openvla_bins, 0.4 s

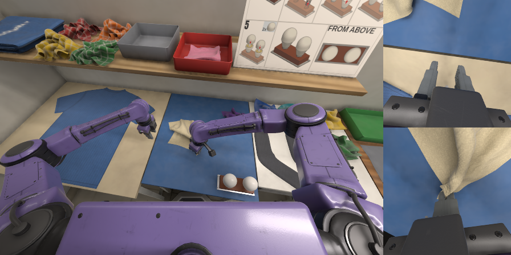R 35 127 705, 1 54 84, 63 -66 41, 2. L -224 36 717, 0 54 84, -20 83 -53, 34. Base. Head 0 57. Camera 695, 0 -54 -84

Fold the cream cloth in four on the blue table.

128 128 128 128 128 128 12 178 141 136 128 128 128 92 128 128 128 128 128
